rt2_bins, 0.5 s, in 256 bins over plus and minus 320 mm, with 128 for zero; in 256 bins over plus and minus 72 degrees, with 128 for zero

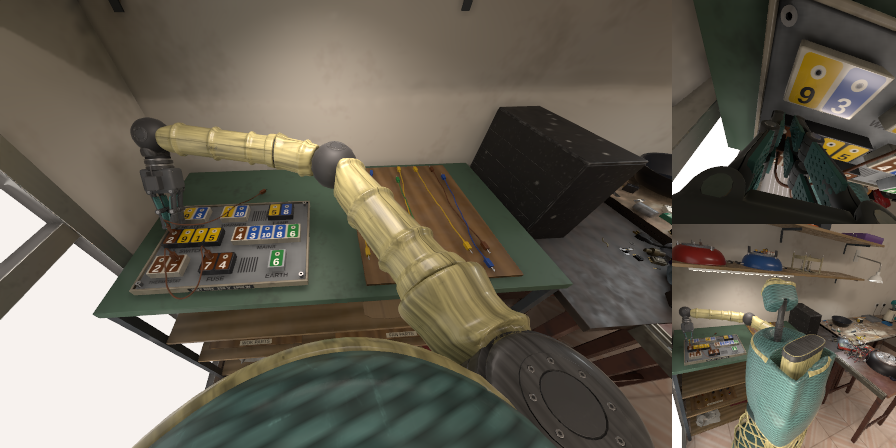R 725 233 68, -48 16 -86, -32 -95 0, 11. Base. Head -22 46. Camera 125 -30 529, 64 -26 -72, -38 -93 0

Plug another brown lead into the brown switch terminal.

0 128 128 122 128 126 128 255 128 128 128 128 128
